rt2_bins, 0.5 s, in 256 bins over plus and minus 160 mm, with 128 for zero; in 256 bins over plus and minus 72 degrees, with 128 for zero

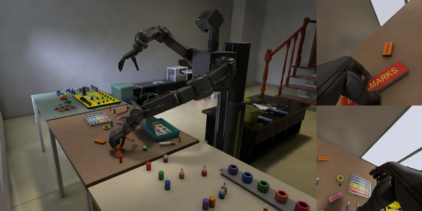R 569 1 336, 0 0 -100, 100 0 0, 81, tips 13 -10 103, 18 89 104, 3 90 105, -11 90 102, -24 88 86. L 667 310 20, 3 -20 -98, -100 -6 -2, 14, tips 13 -20 104, 13 -58 105, 5 -37 56, -8 -33 50, -17 -33 45. Base. Camera 671 1233 517, -21 -93 -31, -98 22 0

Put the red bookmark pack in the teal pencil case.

0 128 128 128 128 128 128 0 128 128 128 128 128 128 128 128 128 128 128 128 128 128 128 108 134 219 129 123 131 255 128 134 129 128 125 129 128 127 127 127 127 127 128 127 127 128 128 128
